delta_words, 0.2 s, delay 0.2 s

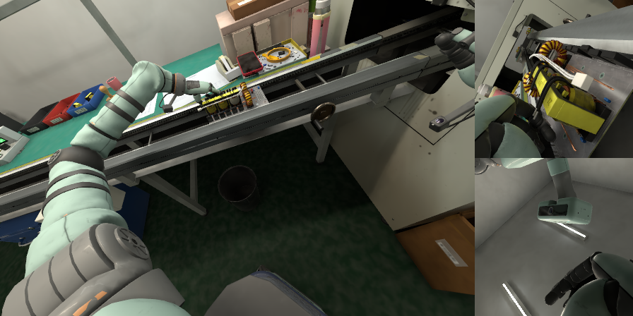R 230 141 225, -66 -47 59, -34 -52 -79, 9, tips 13 24 104, 13 55 105, 6 36 62. L -175 318 486, 15 96 25, -97 18 -13, 12, tips 14 -22 90, 15 -56 92, 5 -36 62. Camera 1100, -22 79 57, 96 27 0

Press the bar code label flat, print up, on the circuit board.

R right 0 open 1t500501500i500501499m500500500 L right 1 near 4 tipnear 4 tipright 1 close 1t500499500i500500500m500500500
